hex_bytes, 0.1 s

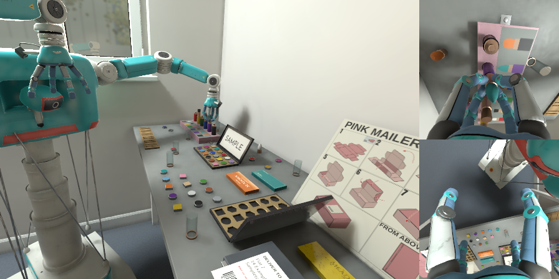R -433 95 650, 0 100 0, 63 0 78, 126, tips 0 -73 123, 72 0 123, 0 72 123, -72 0 123. L 14 296 1201, -6 100 2, -31 0 -95, 13, tips 0 15 122, 11 0 122, 0 -11 121, -17 0 123. Base. Camera 402, 1 33 94, 100 -4 0

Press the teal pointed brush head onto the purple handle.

8008008008008008000008008008008008008008008008008008008008147EC7AC8118277F2FFF800800800800800800800800800800800800800800800
